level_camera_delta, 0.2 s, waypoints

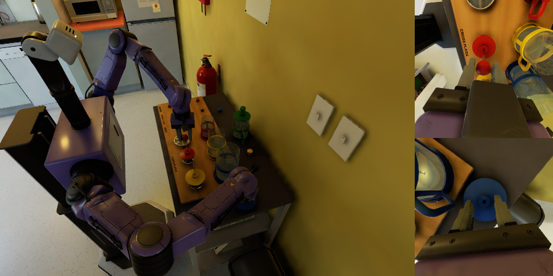R 129 780 459, 16 93 32, 88 1 -47, 42. L -118 656 676, 0 100 0, 100 0 4, 35. Base. Camera 818, -2 70 71, 100 3 0

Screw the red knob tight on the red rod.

R500500500 L500500500501500499489 B500500500
